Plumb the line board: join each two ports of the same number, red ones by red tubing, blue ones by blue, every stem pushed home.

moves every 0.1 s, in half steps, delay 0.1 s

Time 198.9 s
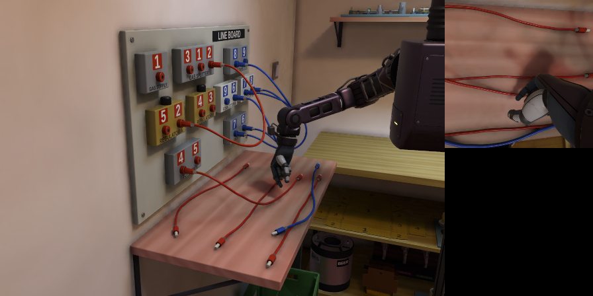C517 R549621553519575436457565563012t512522605i513557605m506536562r492534555l482533550e613556585

R562508548548462503500
R556506554548462503500
R550502559548462503500
R542498564551464503500
R535496566552466501500
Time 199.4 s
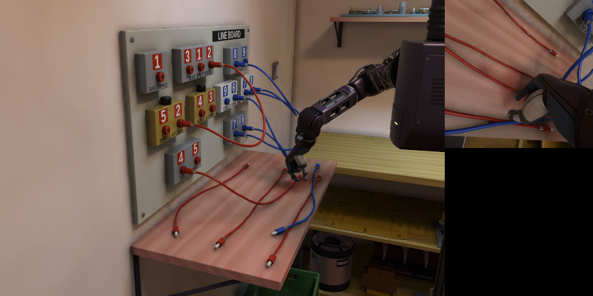C517 R564623568530594482433534566012t512522605i513557605m506536562r492534555l482533550e622547588

R528494569552466501500
R520498568550466500500
R512506568550468500500
R504516555543474500500
R497520541534478499500
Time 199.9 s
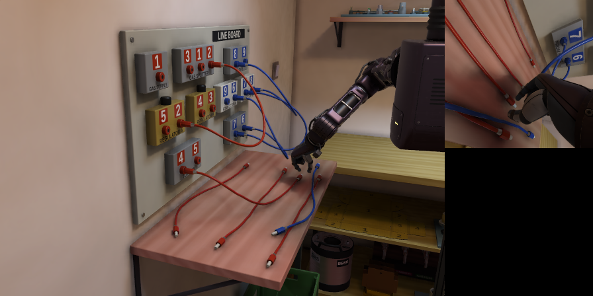C517 R569624588527590533415506552012t512522605i513557605m506536562r492534555l482533550e626542588

R493516522522486500500
R496508507510494499500
R498502499
hold
hold
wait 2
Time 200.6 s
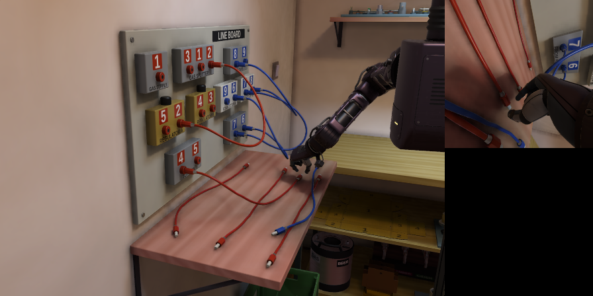C517 R568626593524585547411500545012t512522605i513557605m506536562r492534555l482533550e626546588

R498498499
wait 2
R499500497
R493512493
R485524490503502499500
R487528491
R492524494
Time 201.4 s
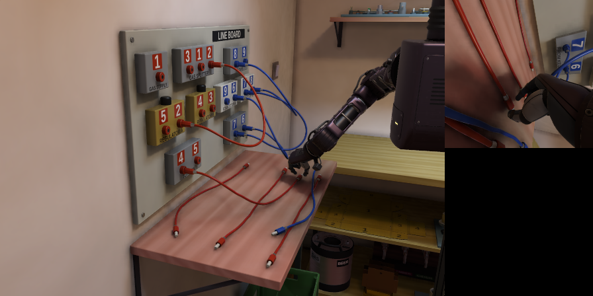C517 R567629592525585547411500546012t512522605i513557605m506536562r492534555l482533550e625549587

R498514496
hold
hold
hold
Rt500506500i500495500
hold
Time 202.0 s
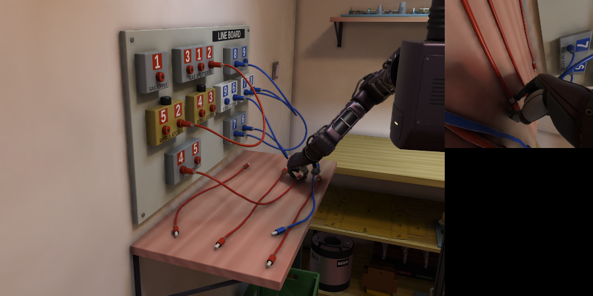C517 R566632592525584548411500546012t512522605i513557605m506536562r492534555l482533550e624553586

R498500499t500506500i500495500
Rt500506500i501495500
R499500497t500501500i501495500
Rt501510497i501491497m500500499r500500499
Rt502519492i503483492m500500497r500500497l500500498
